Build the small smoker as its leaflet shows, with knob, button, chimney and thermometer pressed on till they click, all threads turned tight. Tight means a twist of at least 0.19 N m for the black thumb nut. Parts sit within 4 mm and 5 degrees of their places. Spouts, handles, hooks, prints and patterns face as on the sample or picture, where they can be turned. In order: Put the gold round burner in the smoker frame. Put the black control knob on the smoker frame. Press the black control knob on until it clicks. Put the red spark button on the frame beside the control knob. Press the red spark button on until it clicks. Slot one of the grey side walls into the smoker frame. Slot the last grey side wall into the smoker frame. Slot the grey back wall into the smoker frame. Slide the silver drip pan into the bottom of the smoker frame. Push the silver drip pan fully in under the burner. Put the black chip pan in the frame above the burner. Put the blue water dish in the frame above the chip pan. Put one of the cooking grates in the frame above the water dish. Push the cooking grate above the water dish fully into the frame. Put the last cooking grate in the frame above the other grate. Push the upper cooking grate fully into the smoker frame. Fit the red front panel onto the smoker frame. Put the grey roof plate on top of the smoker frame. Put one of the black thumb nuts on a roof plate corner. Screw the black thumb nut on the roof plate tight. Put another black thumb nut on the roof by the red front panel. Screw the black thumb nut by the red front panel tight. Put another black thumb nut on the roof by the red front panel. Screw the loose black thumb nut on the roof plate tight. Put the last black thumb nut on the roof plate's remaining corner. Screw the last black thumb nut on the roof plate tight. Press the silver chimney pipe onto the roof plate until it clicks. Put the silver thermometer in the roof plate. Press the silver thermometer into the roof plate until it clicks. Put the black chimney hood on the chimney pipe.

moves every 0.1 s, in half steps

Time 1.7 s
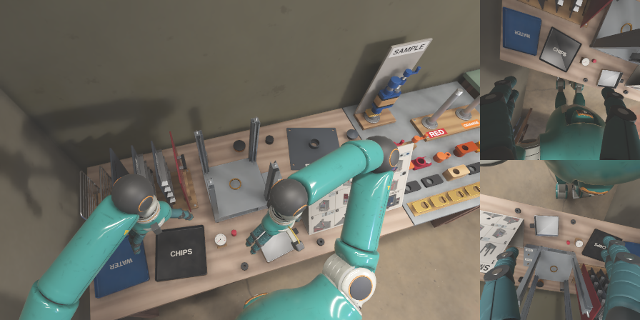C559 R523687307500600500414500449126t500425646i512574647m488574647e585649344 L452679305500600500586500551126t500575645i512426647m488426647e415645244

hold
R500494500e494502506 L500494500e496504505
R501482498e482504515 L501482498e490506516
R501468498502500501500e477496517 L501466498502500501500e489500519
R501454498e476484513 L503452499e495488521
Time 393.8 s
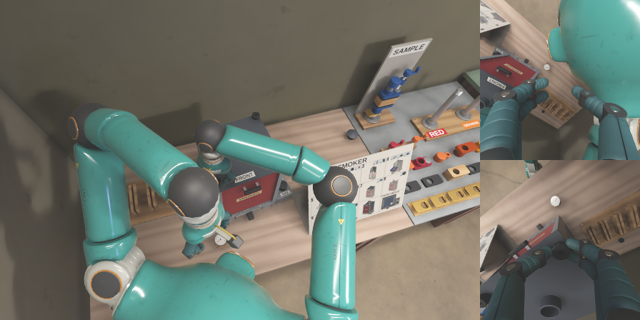C559 R484692347501600500405500531019t500481646i512517646m488518647e553643318 L484653293500600500439500421035t500527646i512475647m488475647e428616339

R500500500500612500500m500498499
R500500500500612500500i500499500e498474489
R497500499500614500500
R497500499500614500500
R498500501500612500500
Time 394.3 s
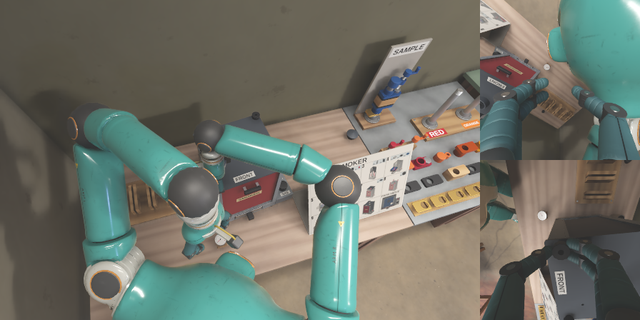C559 R484692346501600500469500595019t500481645i512518646m488518646e552637316 L484653293500600500439500421035t500527646i512475647m488475647e428616339

R498500501500612500500e495472487
R498500501500614500500
R500500500500614500500
R500500500500612500500
R498500501500612500500e492474486
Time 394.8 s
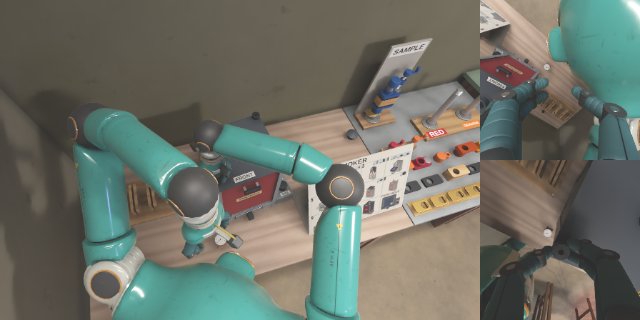C559 R484692347501600500573499568019t500481645i512518646m488518646e550631313 L484653293500600500439500421035t500527646i512475647m488475647e428616339

R498500501500610500500
R500500500500596500500
R501500502500578500500t500503499e492478486
R500500500500554500500t500501500i500499500m500499500
R500500500502532499500t500499500i500501500m500501500
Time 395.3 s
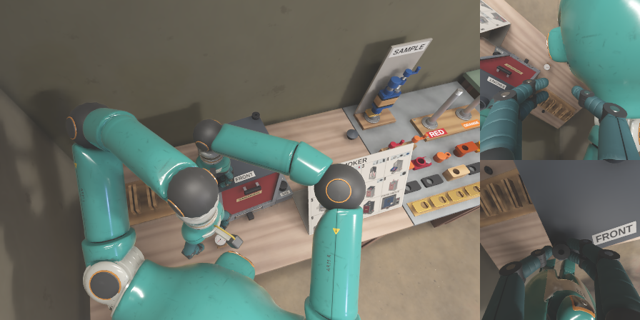C559 R484692347500600501600500504020t500481646i512518647m488518646e548625309 L484653293500600500439500421035t500527646i512475647m488475647e428615339

R500500500500516500500t500498500i500502500m500502500
R500500500t500496500i500504500m500504500
Rt500496500i500505500m500505500
Rt500496500
hold
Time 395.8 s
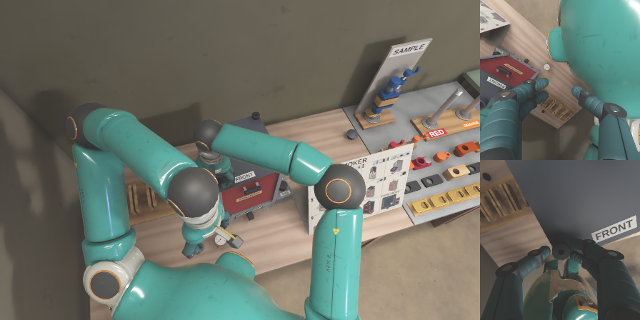C559 R484692347500600501600500499030t500476646i512523647m488523646e548624309 L484653293500600500439500421035t500527646i512475647m488475647e428615339

R500500500500498500500
R500500500500490500500
R500500500500478500500
R502500499500458500500
R502500499500436500500
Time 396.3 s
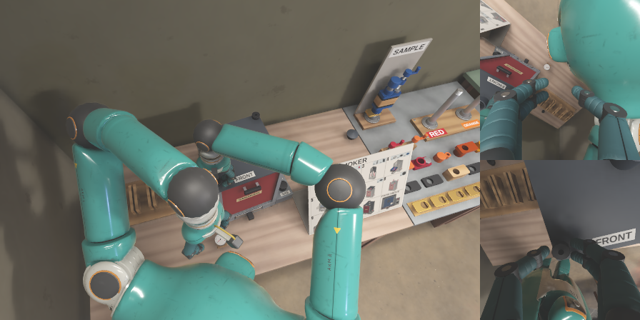C559 R484692347500600500599499516032t500475646i512524647m488524646e549626310 L484653293500600500439500421035t500527646i512475647m488475647e428615339

R499500498500414500500e504518511
R499502498500398500500
R500500500500390500500
R502498499500386500500e509522511
R502500499500386500500
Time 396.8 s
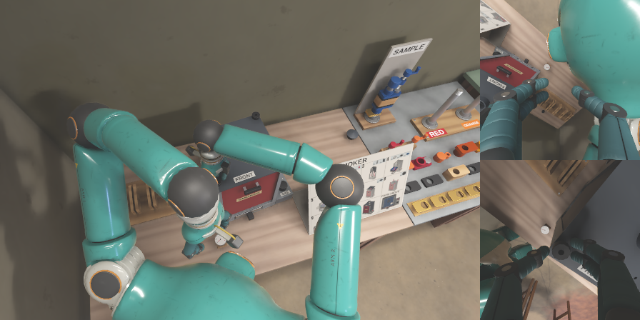C559 R484692347500600500547500588032t500475646i512524647m488524646e551632314 L484653293500600500439500421035t500527646i512475647m488475647e428616339

R502500499500388500500
R502502499500388500500
R501500502500388500500e503522510
R501500502500388500500
R500500500500388500500
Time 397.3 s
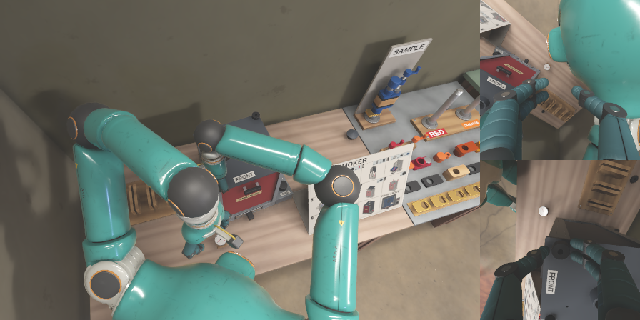C559 R484692347500600500448500585032t500475646i512524647m488524646e552639317 L484653293500600500439500421035t500527646i512475647m488475647e428616339

R500502500500386500500e502520508
R501500502500386500500
R501498502500388500500
R500500500500388500500e497516506
R500500500502386499500
